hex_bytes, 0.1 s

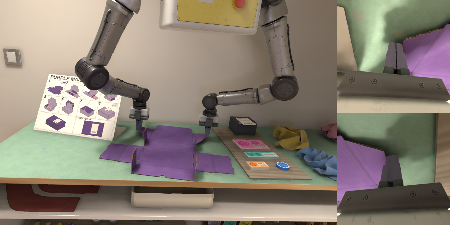R 229 430 1090, 0 100 0, 99 -1 -11, 0. L -127 431 1130, 0 100 0, 99 0 -11, 0. Base. Camera 466, 2 29 96, 100 -7 0

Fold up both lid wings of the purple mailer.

7FB7FE872800800800FF08007FB868800800800F25800800800
